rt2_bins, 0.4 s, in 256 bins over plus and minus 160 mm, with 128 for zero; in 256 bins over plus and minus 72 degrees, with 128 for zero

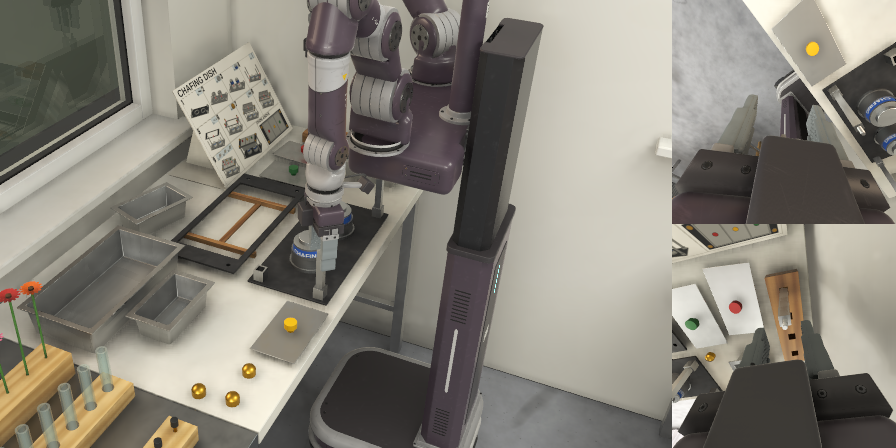R 470 -435 989, -1 0 -100, -1 -100 0, 40. L 80 417 1020, 0 1 -100, 66 -75 0, 60. Base. Camera -371 1486 1861, 31 -77 -55, -92 -39 4

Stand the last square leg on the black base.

0 128 128 123 128 128 128 147 127 128 128 128 128 128 92 128 128 128
